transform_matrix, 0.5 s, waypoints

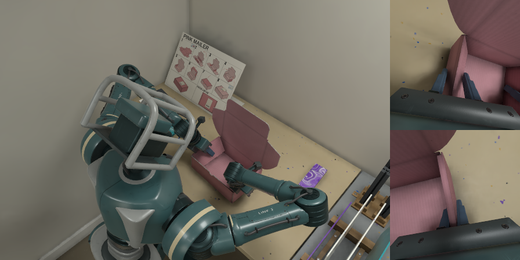R 422 -112 22, 44 -1 -90, -3 -100 0, 9. L 432 113 50, 48 -20 -85, -1 -97 22, 36. Base. Camera -221 -492 1089, 48 51 -71, 73 -68 1
right matrix: 0.896 -0.025 0.444 0.422 -0.024 -1.000 -0.009 -0.112 0.444 -0.002 -0.896 0.022; gripper: 0.009
left matrix: 0.876 -0.014 0.483 0.432 0.096 -0.974 -0.203 0.113 0.473 0.224 -0.852 0.050; gripper: 0.036
base: 0.000 0.000 0.000

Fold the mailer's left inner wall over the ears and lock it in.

right matrix: 0.886 -0.019 0.463 0.424 -0.020 -1.000 -0.003 -0.111 0.463 -0.007 -0.886 0.023; gripper: 0.006
left matrix: 0.876 -0.013 0.482 0.432 0.005 -0.999 -0.036 0.121 0.483 0.034 -0.875 0.043; gripper: 0.017
base: -0.001 0.000 0.000
